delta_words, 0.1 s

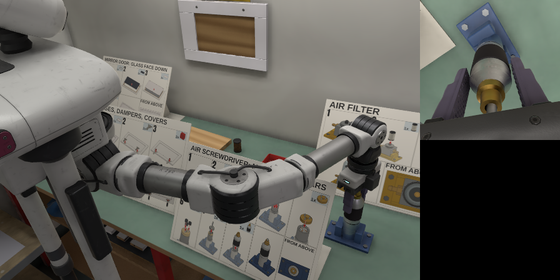R 325 685 696, 0 100 1, 79 0 61, 49. Base. Camera 1638, -5 55 84, 100 9 0

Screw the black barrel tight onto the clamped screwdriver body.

R right 1 away 1 ccw 27 B500500500
